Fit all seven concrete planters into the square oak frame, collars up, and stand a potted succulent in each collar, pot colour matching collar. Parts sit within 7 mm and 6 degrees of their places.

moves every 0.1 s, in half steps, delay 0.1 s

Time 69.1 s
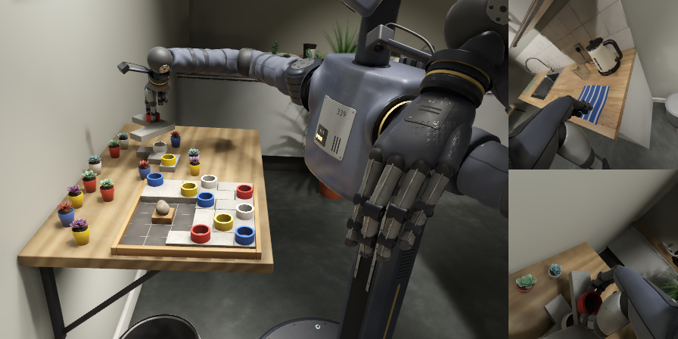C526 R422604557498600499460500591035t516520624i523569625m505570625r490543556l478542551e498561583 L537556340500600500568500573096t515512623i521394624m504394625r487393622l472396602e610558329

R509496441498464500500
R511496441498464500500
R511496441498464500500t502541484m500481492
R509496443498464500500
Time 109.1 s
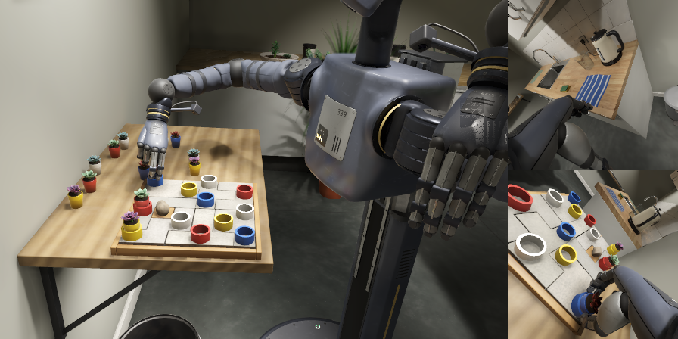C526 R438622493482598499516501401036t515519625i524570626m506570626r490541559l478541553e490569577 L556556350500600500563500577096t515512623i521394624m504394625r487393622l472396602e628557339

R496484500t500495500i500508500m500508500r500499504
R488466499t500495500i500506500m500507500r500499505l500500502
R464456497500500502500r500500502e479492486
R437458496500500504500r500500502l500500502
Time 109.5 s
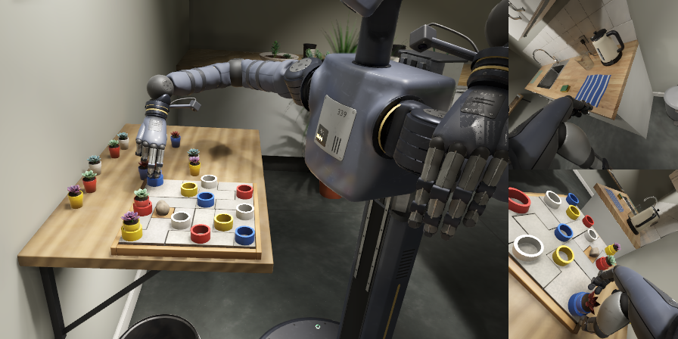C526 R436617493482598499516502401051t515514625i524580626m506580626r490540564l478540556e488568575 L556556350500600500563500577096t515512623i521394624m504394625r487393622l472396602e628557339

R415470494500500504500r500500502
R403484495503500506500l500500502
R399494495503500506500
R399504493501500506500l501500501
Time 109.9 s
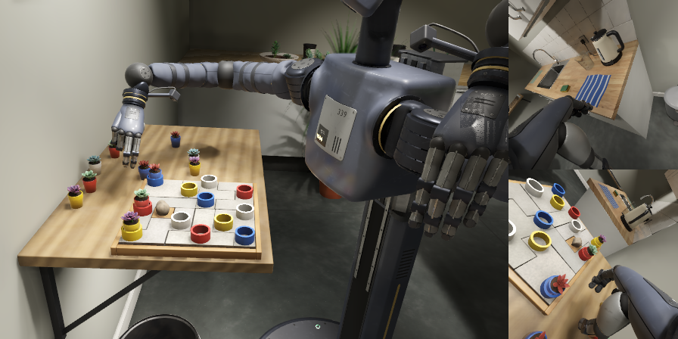C526 R417612492479598499516503401054t515512625i524581626m506582626r490540566l478540558e477571565 L556556350500600500563500577096t515512623i521394624m504394625r487393622l472396602e628557339

R405512494501500508500l501499501
R415522496
R438528498500500504500
R464532497
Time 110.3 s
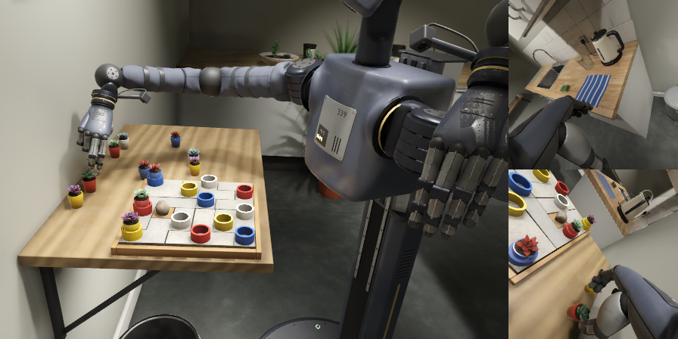C526 R399614490476597499516503401054t515512625i524581626m506582626r490540566l478540559e470573554 L556556350500600500563500577096t515512623i521394624m504394625r487393622l472396602e628557339

R486524499
R496510500
R500502502
hold
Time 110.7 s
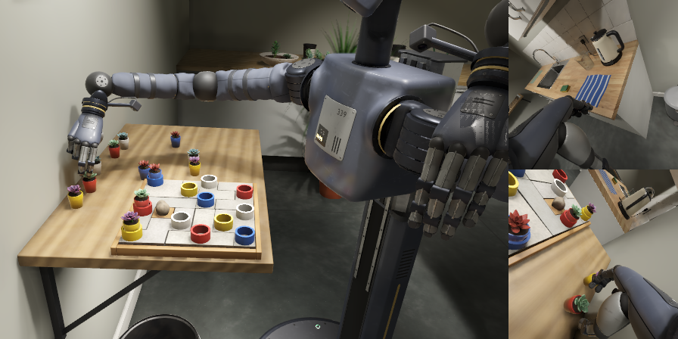C526 R394619490475597499516504401054t515512625i524581626m506582626r490540566l479540559e468575550 L556556350500600500563500577096t515512623i521394624m504394625r487393622l472396602e628557339

Rt500502500i500498500m500498500
R500512500t500505500i500495500m500494500e500496502
R500528500i500494500
R498534500t500504500i500494500m500494500
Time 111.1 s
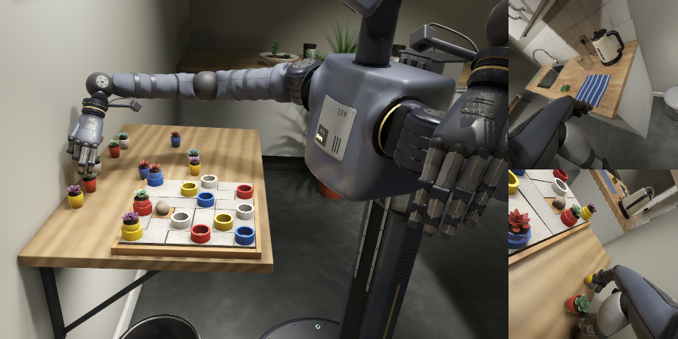C526 R394621490475597500516504401048t515515625i524578626m506578626r490540566l479540559e468575550 L556556350500600500563500577096t515512623i521394624m504394625r487393622l472396602e628557339

R500536500t500504500i500494500m500494500
R500530500t500505500i500494500m500494500
R500522500i500493500m500494500
R500510500t500505500i500493500m500494500
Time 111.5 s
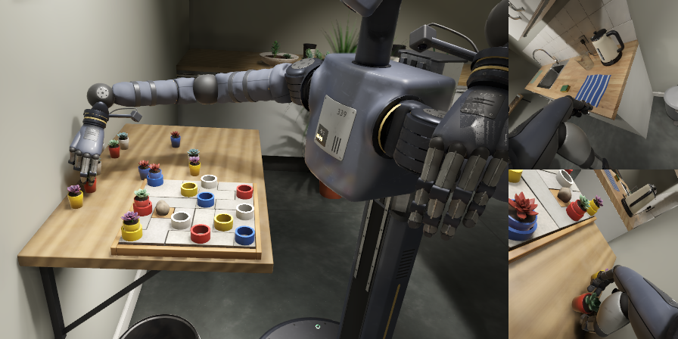C526 R393628490475597499516504401036t515520625i524570626m506571626r490540566l479540559e468578549 L556556350500600500563500577096t515512623i521394624m504394625r487393622l472396602e628557339

R502504500t500505500i500493500m500494500
Rt500501499i499498499m500494499
Rt500505499i499497499m500498499r500500499
Rt501510498i499496498m500497498r500500497l500500498
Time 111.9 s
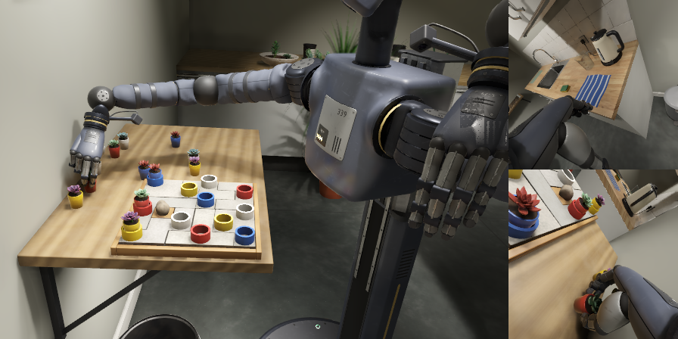C526 R394629490475597499516504401030t515520625i524566626m506566626r490540566l479540559e468578549 L556556350500600500563500577096t515512623i521394624m504394625r487393622l472396602e628557339

Ri500496499
Rr500500497l501500497
R500484500t501508499r500500497l501501498
R500462500
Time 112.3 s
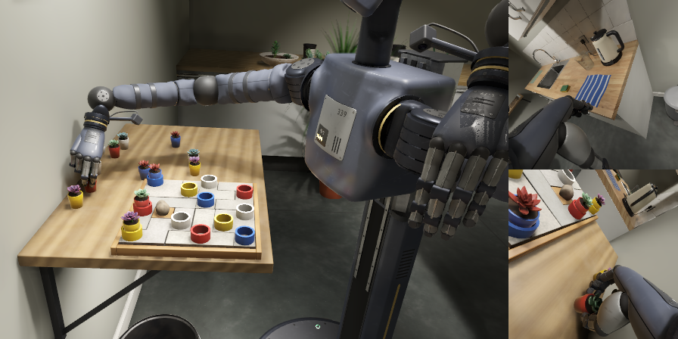C526 R394629490475597499516504401029t515521624i524566625m506566625r490540564l478540557e468578549 L556556350500600500563500577096t515512623i521394624m504394625r487393622l472396602e628557339

R504434496r500500497l500500498
R511414491
R528410479r500501498l500500498
R547418466e508470521
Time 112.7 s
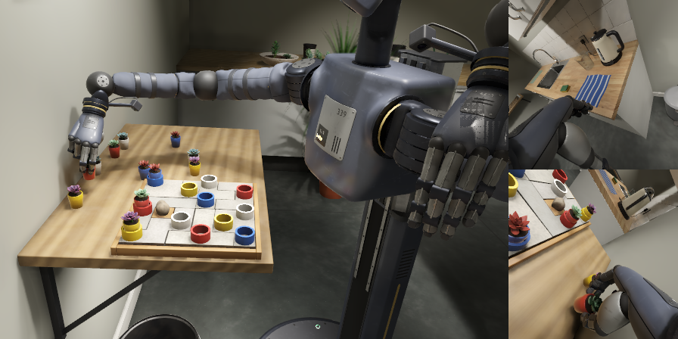C526 R395614489474597499516504401030t515521625i524566625m506566625r490540560l479540554e468572551 L556556350500600500563500577096t515512623i521394624m504394625r487393622l472396602e628557339

R564438454e510476523
R577462445r500501499e512488521
R585484440e512494519
R587496438
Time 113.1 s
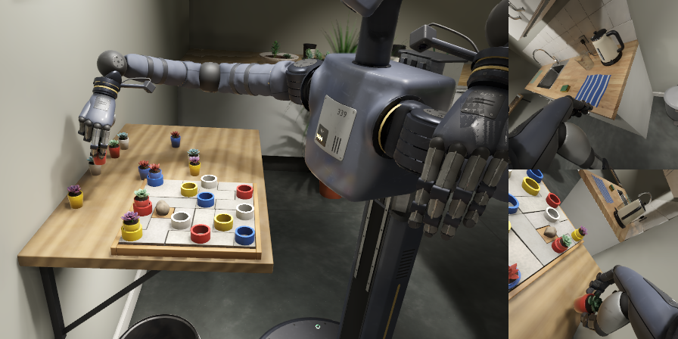C526 R411602478474597500516504401030t515521625i524566625m506566625r490541559l478540553e470569556 L556556350500600500563500577096t515512623i521394624m504394625r487393622l472396602e628557339

R585498438
R585500436
R587500436
R587500438
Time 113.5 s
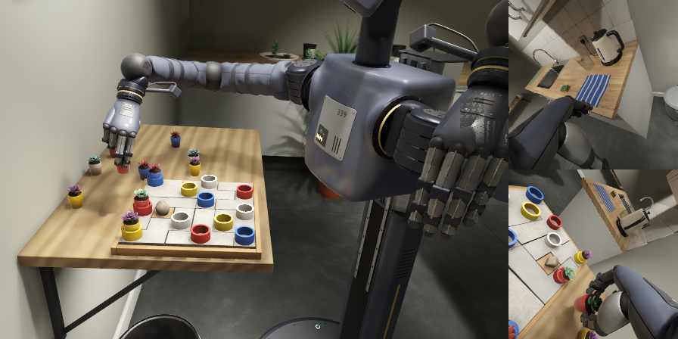C526 R430602464474597500516504401030t515521625i524566625m506566625r490541559l478540553e470569556 L556556350500600500563500577096t515512623i521394624m504394625r487393622l472396602e628557339

R587500438
R587500438e481498472
R587500438
R587498436
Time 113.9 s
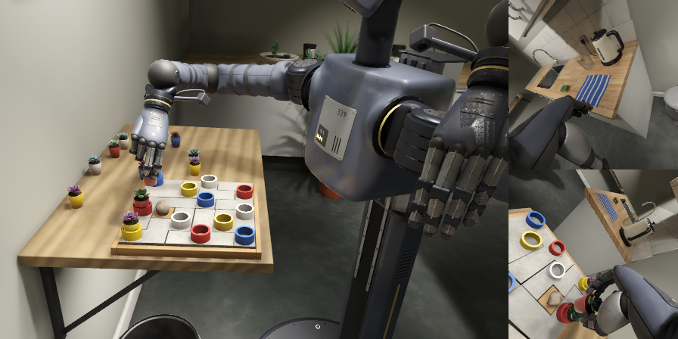C526 R449602451474597500516504401029t515521625i524566625m506566625r490541559l478540553e466570550 L556556350500600500563500577096t515512623i521394624m504394625r487393622l472396602e628557339

R585504436
R585508438
R577522445
R568538452
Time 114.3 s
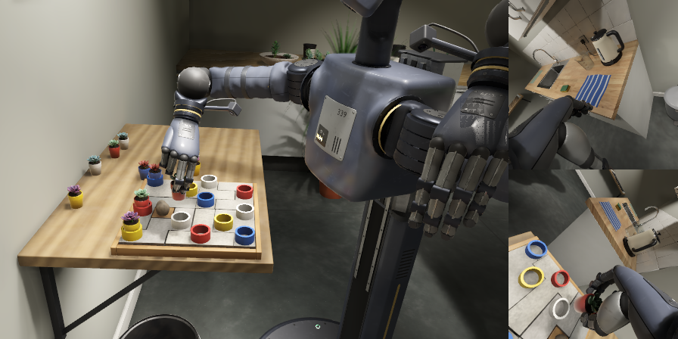C526 R468603437474597500516504401029t515521625i524566625m506566625r490541559l478540553e461572536 L556556350500600500563500577096t515512623i521394624m504394625r487393622l472396602e628557339

R547544468
R523542484
R508528495
R502512500
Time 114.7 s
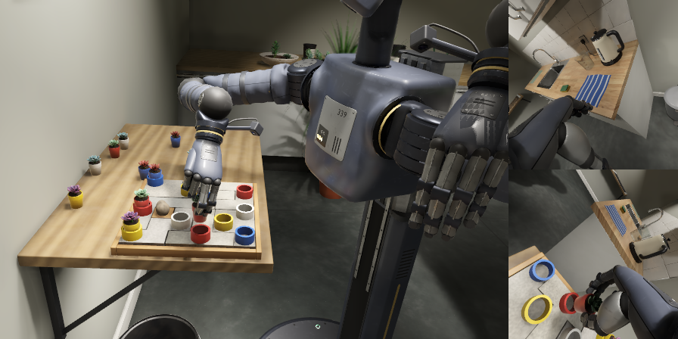C526 R477612431474597500516504401029t515521625i524566625m506566625r490541559l478540553e460577530 L556556350500600500563500577096t515512623i521394624m504394625r487393622l472396602e628557339

hold
hold
hold
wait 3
R498498500
